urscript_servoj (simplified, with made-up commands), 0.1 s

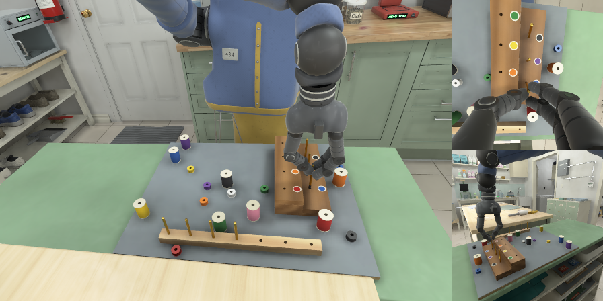R joints 122 -4 -107 96 -62 33 94, 615 284 109, -7 6 -100, -17 98 8, 0, tips 0 -9 176, 15 9 178, -15 7 176. Torso joints 483. Camera 1080 272 509, -73 -30 -61, -32 94 -9
servoj([2.1366, -0.0739, -1.8641, 1.6675, -1.0855, 0.5823, 1.6379])
rq_move(255)
set_thumb([0.000, -0.009, 0.176])
set_index([0.015, 0.009, 0.178])
set_middle([-0.015, 0.007, 0.176])
set_torso([0.483])

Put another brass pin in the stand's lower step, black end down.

servoj([2.1255, -0.0712, -1.8666, 1.6630, -1.0826, 0.5858, 1.6324])
set_thumb([0.000, 0.000, 0.172])
set_index([0.015, -0.001, 0.174])
set_middle([-0.015, 0.002, 0.174])
